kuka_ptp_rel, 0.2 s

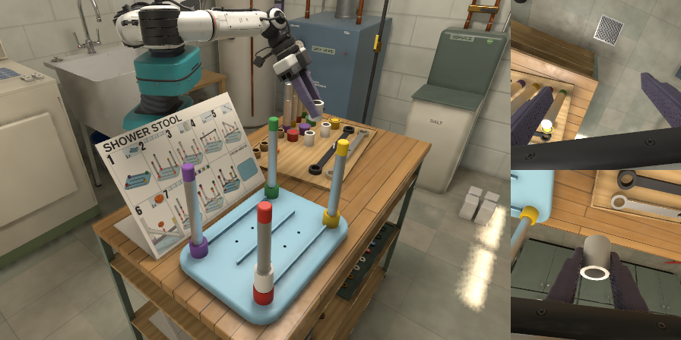R joints 106 54 -106 105 65 -74 75, 589 -319 247, 53 -19 -82, 34 94 0, 36. L joints -30 130 41 103 124 -86 36, 420 308 340, 0 0 -100, 0 100 0, 128. Torso joints 391. Base. Camera 552 -1199 618, -13 82 -55, 99 15 0

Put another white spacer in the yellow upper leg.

R: PTP_REL {A1 2.26, A2 4.16, A3 2.30, A4 -3.99, A5 4.41, A6 1.31, A7 -12.12}
R: GRIP(0.0)
L: PTP_REL {A1 -0.02, A2 -0.04, A3 -0.02, A4 -0.03, A5 -0.02, A6 0.00, A7 -0.05}
